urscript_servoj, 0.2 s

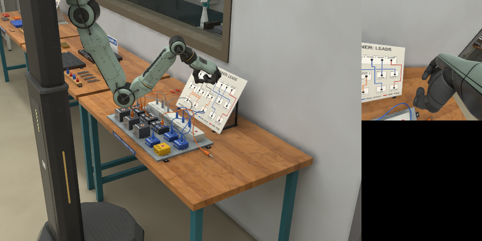R joints 35 17 124 12 -99 12, 567 -239 305, 21 18 -96, 82 -57 7, 14, tips 22 33 129, 23 79 131, 8 53 90, -13 48 80. Torso joints 681. Base. Camera -595 -1842 1078, 48 76 -44, 85 -53 1
servoj([0.6038, 0.2993, 2.1710, 0.2141, -1.7341, 0.2074])
rq_move(225)
set_thumb([0.022, 0.033, 0.129])
set_index([0.023, 0.079, 0.131])
set_middle([0.008, 0.053, 0.090])
set_ring([-0.013, 0.048, 0.080])
set_torso([0.681])
set_base([0.000, 0.000, 0.0000])

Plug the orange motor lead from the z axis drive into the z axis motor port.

servoj([0.6010, 0.2984, 2.1630, 0.1635, -1.7471, 0.3371])
set_thumb([0.023, 0.033, 0.129])
set_index([0.023, 0.080, 0.131])
